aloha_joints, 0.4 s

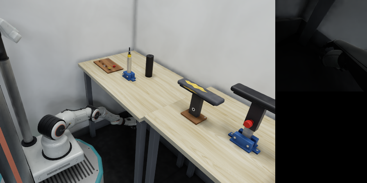R joints -26 105 33 -111 29 118, 836 277 -7, 27 -2 -96, 96 -10 28, 0, tips 46 111 134, 41 156 172, 7 57 91, -14 54 83, -31 54 77. Torso joints 22. Base. Camera -121 -982 1424, 53 66 -53, 80 -60 4
[-0.447, 1.825, 0.578, -1.935, 0.513, 2.058, 0.00, 0.046, 0.111, 0.134, 0.041, 0.156, 0.172, 0.007, 0.057, 0.091, -0.014, 0.054, 0.083, -0.031, 0.054, 0.077, 0.022, 0.000, 0.000, 0.000]

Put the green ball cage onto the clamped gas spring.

[-0.447, 1.836, 0.561, -1.923, 0.511, 2.046, 0.00, 0.046, 0.111, 0.134, 0.041, 0.156, 0.172, 0.007, 0.057, 0.091, -0.014, 0.054, 0.083, -0.031, 0.054, 0.077, 0.022, 0.000, 0.000, 0.000]
